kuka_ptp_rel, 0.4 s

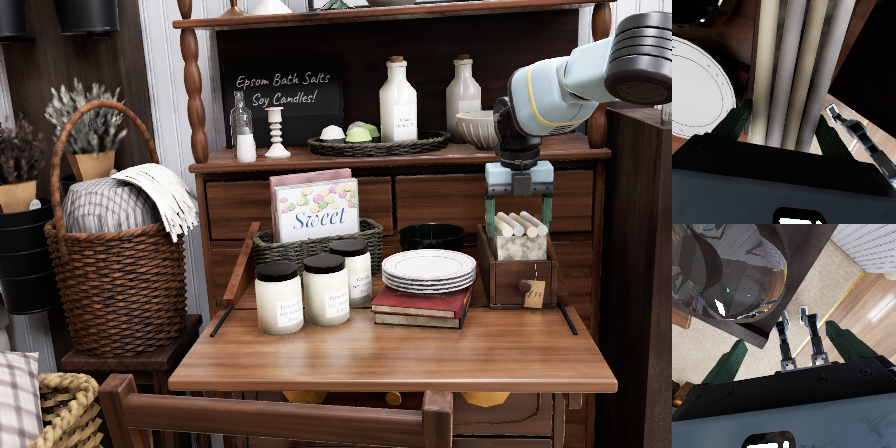R joints 144 8 -79 100 117 -99 96, 365 31 343, 0 0 -100, 0 -100 0, 110. L joints -39 141 49 74 117 -66 -21, 620 331 129, 5 -6 -100, -71 -70 1, 84. Torso joints 377. Camera -139 1333 470, 77 -59 -25, -62 -78 -6

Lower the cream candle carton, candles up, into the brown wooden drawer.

R: PTP_REL {A1 0.28, A2 -0.06, A3 0.18, A4 -0.20, A5 0.15, A6 -0.21, A7 -0.02}
L: PTP_REL {A1 -2.26, A2 1.61, A3 -0.09, A4 -1.58, A5 -0.90, A6 0.10, A7 0.55}
L: GRIP(75.5)
SET_torso({t1 -1.9})
